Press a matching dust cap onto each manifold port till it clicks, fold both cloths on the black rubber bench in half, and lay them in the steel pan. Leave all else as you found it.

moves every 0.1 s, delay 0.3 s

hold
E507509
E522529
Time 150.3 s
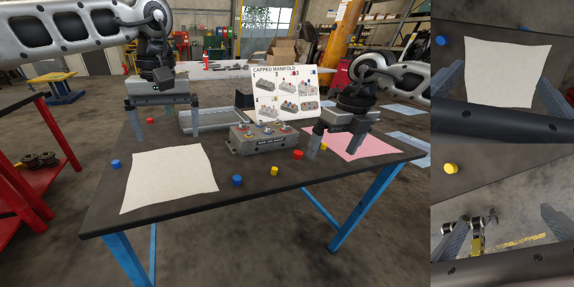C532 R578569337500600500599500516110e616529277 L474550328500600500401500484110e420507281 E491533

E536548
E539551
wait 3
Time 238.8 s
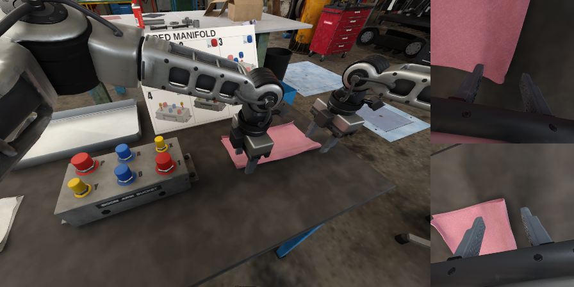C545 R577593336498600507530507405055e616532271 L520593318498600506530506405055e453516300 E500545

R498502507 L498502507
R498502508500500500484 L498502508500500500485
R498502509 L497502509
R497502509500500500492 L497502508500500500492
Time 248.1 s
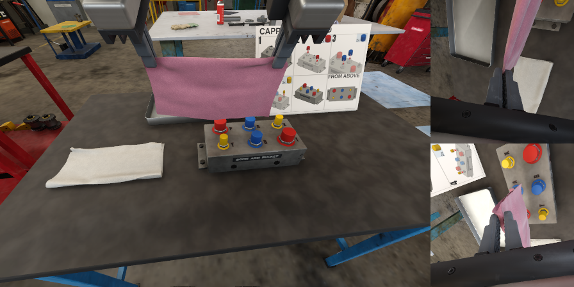C545 R530529330500591542500542409008e596501280 L470530330500591542500542409003e406491276 E500545

R501499499 B507500509
R502499498 L501499499
L502499499
hold
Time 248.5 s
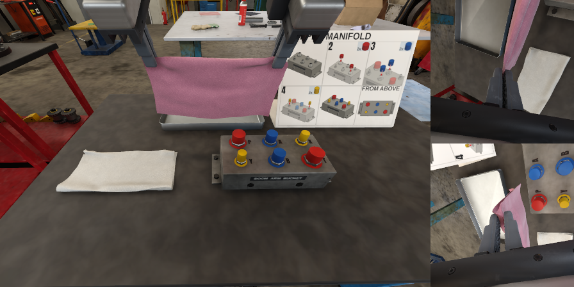C545 R530530330500591542500542409008e595501283 L470529330500591542500542409003e405491277 E500545

hold
hold
hold
hold
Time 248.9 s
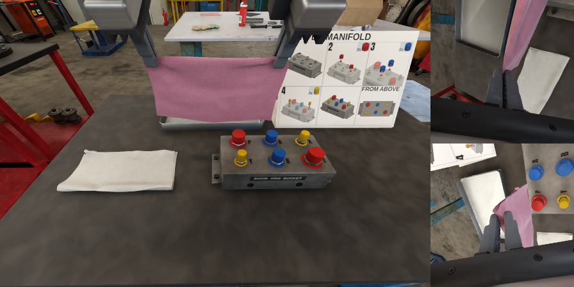C545 R530529330500591543500543409008e595502284 L470529330500591542500542409003e405491278 E500545

hold
hold
hold
hold
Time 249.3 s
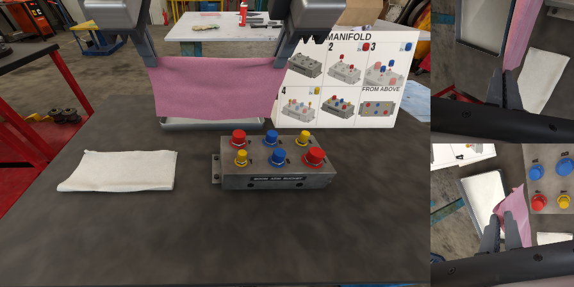C545 R530529330500591542500542409008e595502284 L470529330500591542500542409003e405491278 E500545

hold
hold
hold
hold
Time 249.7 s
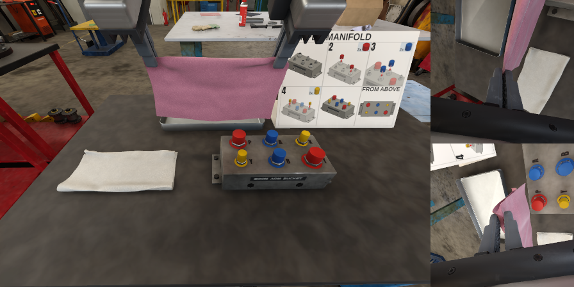C545 R530529330500591542500542409008e595502284 L470529330500591542500542409003e405491278 E500545

hold
hold
hold
hold
